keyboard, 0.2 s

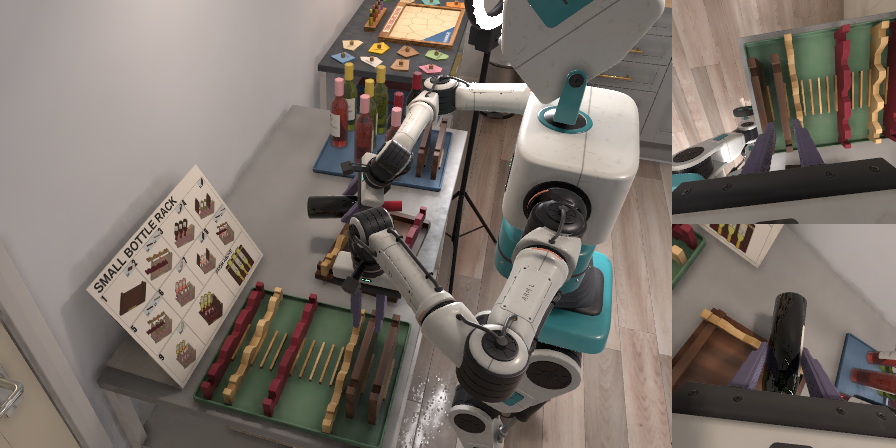R 22 930 1107, -38 85 37, 3 -39 92, 57. L 58 903 717, 1 100 1, -96 0 29, 33. Base. Camera 1060, 0 67 75, 100 1 0

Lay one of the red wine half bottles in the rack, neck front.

R> d10 f1 s37 k8 e8 j4 x10 L> a6 f17 s15
